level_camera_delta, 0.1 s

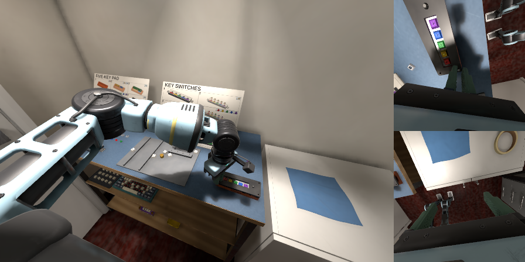R 454 271 81, 0 100 0, 95 0 -32, 110. L 79 434 283, 0 100 0, -75 0 -66, 12. Base. Camera 472, 0 60 80, 100 0 0

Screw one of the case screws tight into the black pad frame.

R500500500 L501493501500500500500 B500500500
